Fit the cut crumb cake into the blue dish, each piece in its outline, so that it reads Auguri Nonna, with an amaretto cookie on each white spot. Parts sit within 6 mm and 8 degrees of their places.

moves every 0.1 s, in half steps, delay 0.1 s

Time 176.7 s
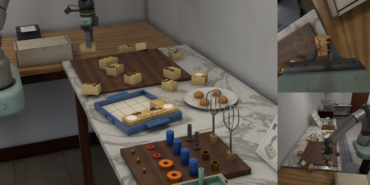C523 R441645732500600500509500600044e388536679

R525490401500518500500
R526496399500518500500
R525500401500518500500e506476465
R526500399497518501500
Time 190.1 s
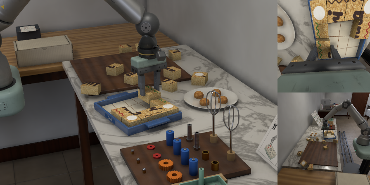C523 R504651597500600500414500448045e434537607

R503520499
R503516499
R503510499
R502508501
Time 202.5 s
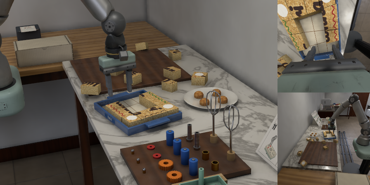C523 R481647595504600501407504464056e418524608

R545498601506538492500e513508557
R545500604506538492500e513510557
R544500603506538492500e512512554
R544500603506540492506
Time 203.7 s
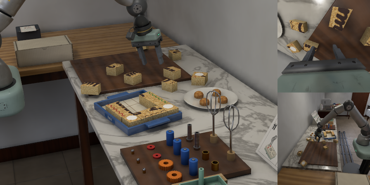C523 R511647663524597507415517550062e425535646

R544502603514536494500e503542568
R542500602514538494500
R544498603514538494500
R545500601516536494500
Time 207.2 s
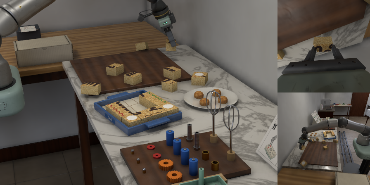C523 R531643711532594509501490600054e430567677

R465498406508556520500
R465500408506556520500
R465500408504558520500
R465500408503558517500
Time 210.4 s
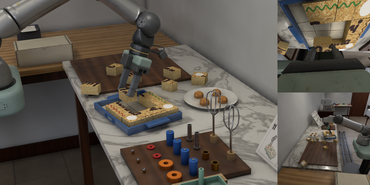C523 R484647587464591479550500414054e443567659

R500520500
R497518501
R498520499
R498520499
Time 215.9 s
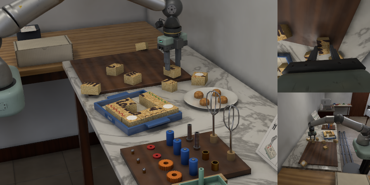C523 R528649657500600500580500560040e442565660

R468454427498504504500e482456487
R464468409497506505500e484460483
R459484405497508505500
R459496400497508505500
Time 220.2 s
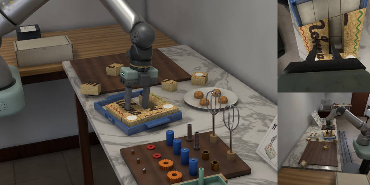C523 R493654575487599493588515544048e444550631

R502460552501494498500e473474534
R500470582504490495500e462468542
R498482597505488494500
R497490598504486495500
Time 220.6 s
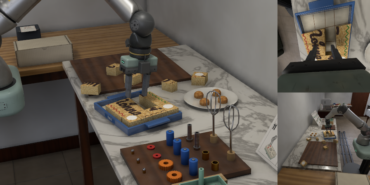C523 R493646586489599494587513548048e438544638

R496494600504486495500
R494496599505486494510
R494498599505486494500
R496498600504488495500
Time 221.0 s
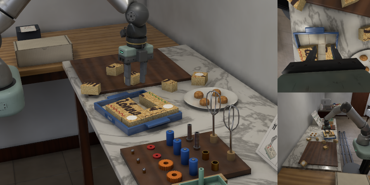C523 R492645608494600497582507557052e429538646

R496498600504488495500
R494498599505486494500e467492537
R495500598503486493500e467494537
R495502593503488495500
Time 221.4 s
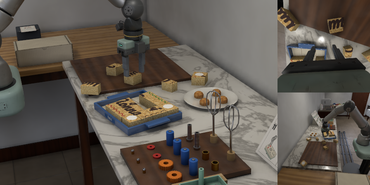C523 R491644628497600499576502564058e421535654

R495508575
R497512552501498498500
R499510526
hold
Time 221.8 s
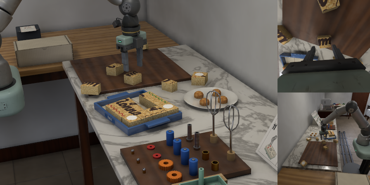C523 R490646647501600501572499570058e417536660

R500500500
hold
R500502500
R503516499499500502500
R504532497
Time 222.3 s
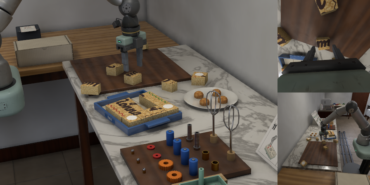C523 R490646648501600501572499570058e417536660

R502532496499500502500
R500522500
R499512502
hold
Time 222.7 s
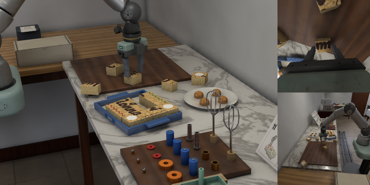C523 R490652648500600500572500570058e420539661

hold
R501500498500500500490
hold
R500500500
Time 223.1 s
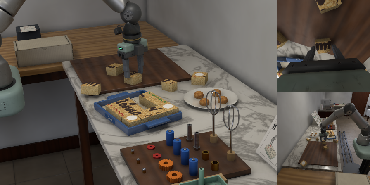C523 R490653648500600500572500570057e420539661

hold
hold
hold
R501478498
R502454492500496500500
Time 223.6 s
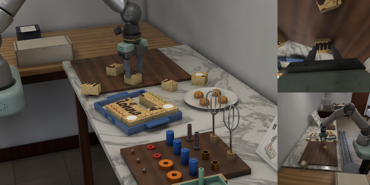C523 R490653648500600500572500570050e420539661

R506446465498478499500
R511452436496460498500
R516466417496450500500
R516482412494444499500e516490457
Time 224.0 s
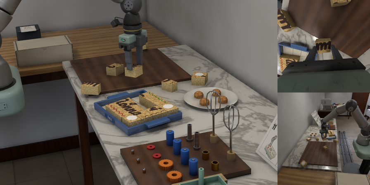C523 R492642638501600499556501583050e418534655

R516494410494442499500
R514498407493442501500
R516498406493442501500
R517498408495440502500
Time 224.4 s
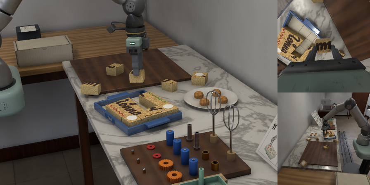C523 R496640617502600494514506599050e422532644

R516500408494440504500
R516500408492442503500
R516502408492446503500
R514504411494452504500
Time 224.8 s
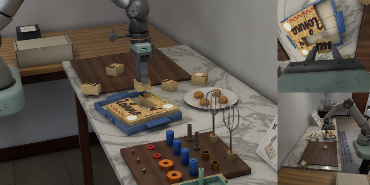C523 R499640597503599490470510595050e427532632

R512510428496468503500e521512466
R508512451498488499500
R505510476
R500502491500500500500
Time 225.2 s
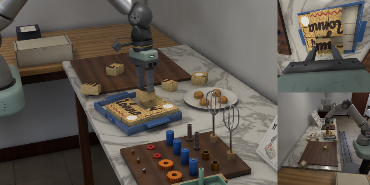C523 R502642583504599489452512587050e431534624

R500500500
hold
hold
R500506500
R502514496
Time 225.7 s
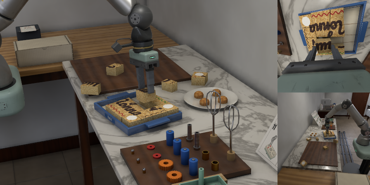C523 R502643582504599489452512587050e432535623

R502520496
R500522500
R499520502
R501518498
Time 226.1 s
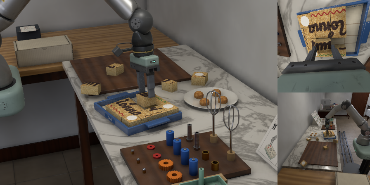C523 R502647582504599489452512587050e434537623

R502520496
R501520498
R501518498
R501516498
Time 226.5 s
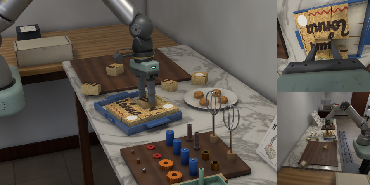C523 R502651582504599489452512587050e436539622

R501512498
R500508500
R500504500
R500502500
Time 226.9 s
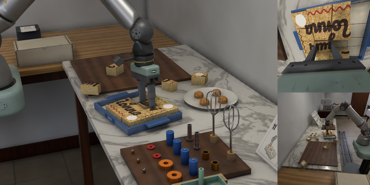C523 R502654581504599489452512587050e437540622

hold
R500500500500500500508
hold
hold
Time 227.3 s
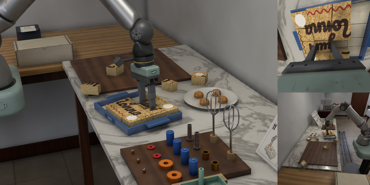C523 R502654581504599489452512587058e437540622

hold
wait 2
R491478509500504500500
R482460520501510498500
R469462532502532496500
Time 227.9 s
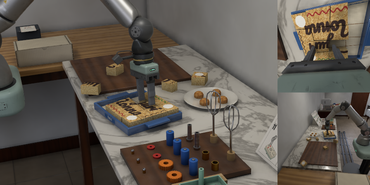C523 R501651583504599489454512588058e436539622

R460476536504554495500
R459486540507564495500
R457492539507566495500e471484542
R457496539506566496500
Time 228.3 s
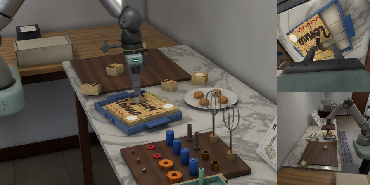C523 R492646591504600491493509599058e428532629

R459496540505566498500
R458496537505566498500
R459498540504566497513
R457498539504566497500
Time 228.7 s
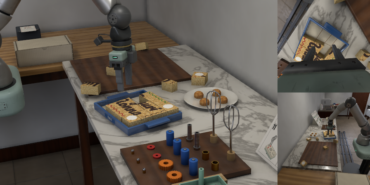C523 R483645599503600494543505590058e422530637

R457500539505564498500
R457498539505564498500
R459498540505566498500
R459498540505566498500e467496537
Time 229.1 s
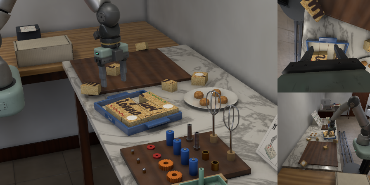C523 R474645607502600496577501563071e415527644

R458500537504566500500
R457500539504566500500
R457500539504566500500
R456500541504566502500
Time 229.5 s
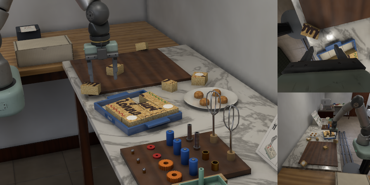C523 R464645617502600499599499511071e407526652

R456502541504562502500
R457508539502542501500
R461512535500520500500
R477508520
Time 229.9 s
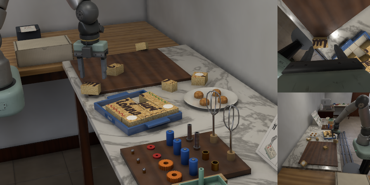C523 R454646626501600500596499473071e398525658

hold
R500502500
hold
R500502500
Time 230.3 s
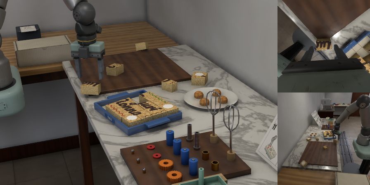C523 R452647627501600500596499472071e396524659

R502516501501500503500
R502530501
R502530501
R500522500
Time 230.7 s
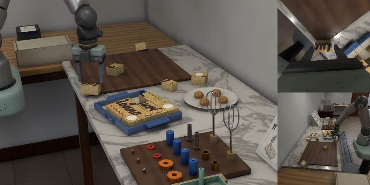C523 R452650628500600501596501472071e399526660

R500512500
hold
hold
R500500500498500499490
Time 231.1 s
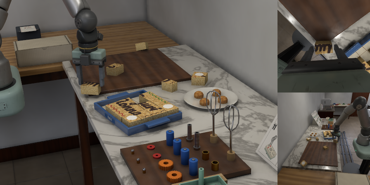C523 R452653628500600501596501472071e402528660

hold
R500500500500500500500
hold
hold
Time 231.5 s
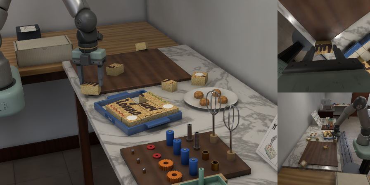C523 R452653628500600500596500472062e402528661

hold
R503476499e483494503
R506454496500494500500
R515454487500474500500
R526462477498454499500
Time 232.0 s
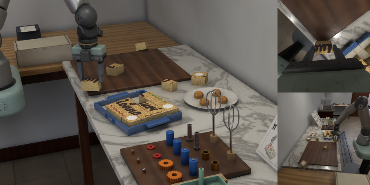C523 R453650627500600500596500472062e398526660

R532474475496442498500
R530484474496438500500
R533490474497440501500
R533492474498440499500
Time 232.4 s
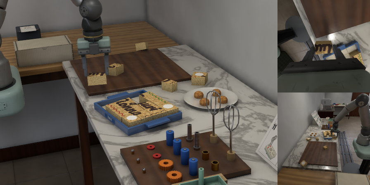C523 R458642623501600499600499508062e399523653

R530494474496440498500
R532496475496440500500
R533498474497440501500e527506482
R531500473497440501500e525506481
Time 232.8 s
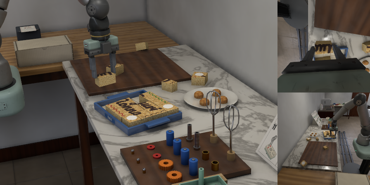C523 R466641616502600496582500557062e404522647

R531500473496440500500
R533498474495438502500
R533498474495438502500
R533500474495440502500
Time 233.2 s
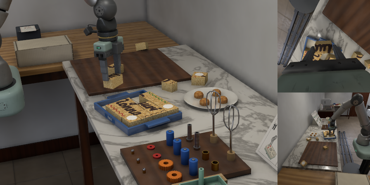C523 R474640610503600495547503588062e409523642

R531500473495440502500
R530500474496440503500
R533500474496440503500
R534502472495440502500
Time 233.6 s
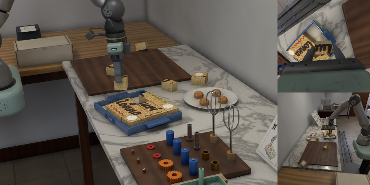C523 R481640604504600493502507600062e414524636

R534502472495440502500
R536502471495444502500
R539508470495462502500
R534514472497482501500
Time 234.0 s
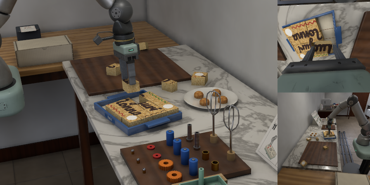C523 R488641598506599491458511590062e419526630

R519510483
hold
hold
hold
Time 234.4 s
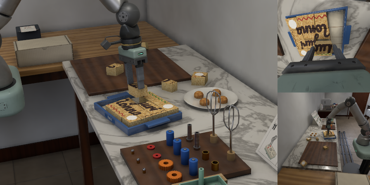C523 R493643594506599491451511586062e424529628

R503500499e504502506
R504500497e506504505
R503506499
R500512500
